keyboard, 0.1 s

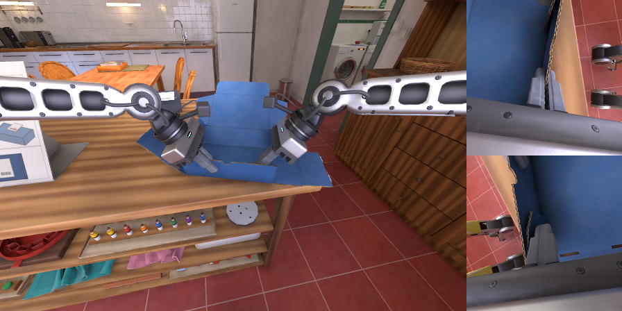R 66 280 321, -57 82 3, 14 6 99, 0. L -53 282 318, 56 82 7, -14 18 -97, 3. Base. Head 0 38. Camera 332, 0 61 79, 100 0 0

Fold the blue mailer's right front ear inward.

R> d8 r2 w6 i1 L> x3
